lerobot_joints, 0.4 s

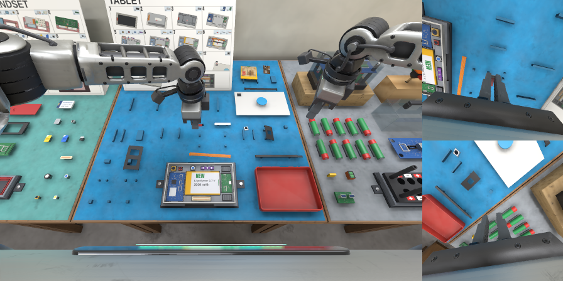R joints 87 55 -104 94 -93 74 -23, 461 -290 112, 0 0 -100, 89 -46 0, 18. L joints 78 18 -102 83 80 -74 -23, 459 49 58, 0 0 -100, 100 0 0, 8. Torso joints 463. Base. Head 0 58. Camera 109 0 519, 53 0 -85, 0 -100 0
{"right_j1.pos": 87.1, "right_j2.pos": 54.7, "right_j3.pos": -103.7, "right_j4.pos": 94.4, "right_j5.pos": -92.7, "right_j6.pos": 74.1, "right_j7.pos": -22.6, "right_grip.pos": 16, "left_j1.pos": 78.2, "left_j2.pos": 18.0, "left_j3.pos": -101.6, "left_j4.pos": 82.5, "left_j5.pos": 80.2, "left_j6.pos": -73.5, "left_j7.pos": -23.0, "left_grip.pos": 7, "t1.pos": 462.6, "forward.pos": 0.0, "left.pos": 0.0, "turn_left.pos": 0.0, "pan.pos": 0.0, "tilt.pos": 58.1}

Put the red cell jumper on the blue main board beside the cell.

{"right_j1.pos": 87.1, "right_j2.pos": 54.7, "right_j3.pos": -103.7, "right_j4.pos": 94.4, "right_j5.pos": -92.7, "right_j6.pos": 74.1, "right_j7.pos": -22.6, "right_grip.pos": 16, "left_j1.pos": 77.9, "left_j2.pos": 28.0, "left_j3.pos": -105.8, "left_j4.pos": 111.2, "left_j5.pos": 71.6, "left_j6.pos": -74.4, "left_j7.pos": -2.8, "left_grip.pos": 5, "t1.pos": 462.7, "forward.pos": 0.0, "left.pos": 0.1, "turn_left.pos": 0.0, "pan.pos": 0.0, "tilt.pos": 57.9}
